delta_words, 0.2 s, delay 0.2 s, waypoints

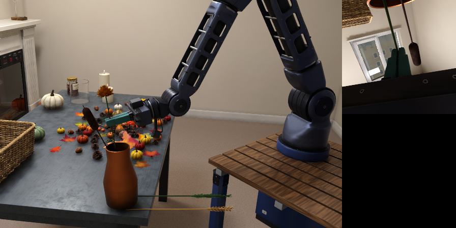R -172 394 1000, -91 22 -36, 36 -1 -93, 2. Camera 676, 2 34 94, 100 -5 0

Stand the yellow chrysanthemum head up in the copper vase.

R right 1 down 13 away 1 tipaway 0 open 30
